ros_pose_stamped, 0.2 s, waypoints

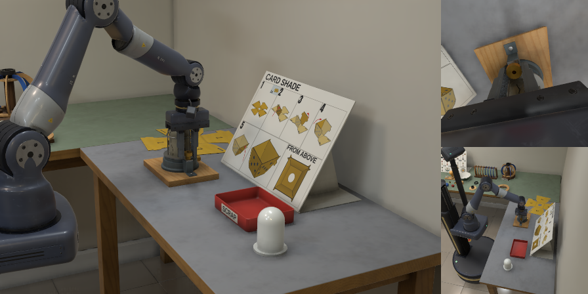R 514 172 73, -1 0 -100, -100 -8 1, 26. Camera -25 -1437 632, 35 89 -30, 93 -37 0
pose: {position: {x: 0.5140, y: 0.1721, z: 0.0735}, orientation: {x: 0.736, y: -0.677, z: -0.001, w: 0.003}}
gripper: {position: 0.0265}

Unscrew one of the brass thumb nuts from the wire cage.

pose: {position: {x: 0.5153, y: 0.1573, z: 0.0740}, orientation: {x: 0.737, y: -0.676, z: -0.003, w: 0.004}}
gripper: {position: 0.0261}
